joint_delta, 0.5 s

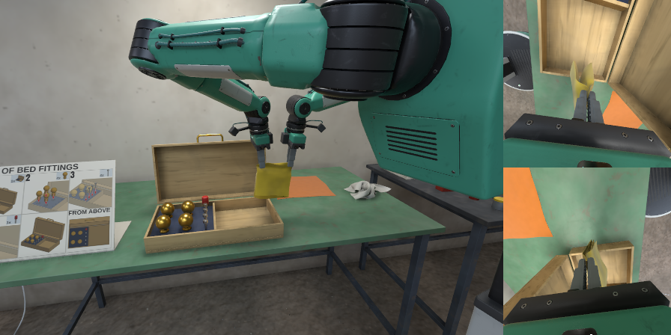R joints 88 14 -104 96 79 -72 9, 559 41 225, 12 7 -99, -96 24 -11, 4. L joints 98 36 -116 103 90 -60 -37, 585 144 228, 7 -12 -99, 97 -21 10, 3. Torso joints 781. Base. Camera -208 524 494, 88 -37 -30, -40 -92 -2

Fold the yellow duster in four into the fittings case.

R492390496369488506489497 L501570484470492529409502 T498 B500500500
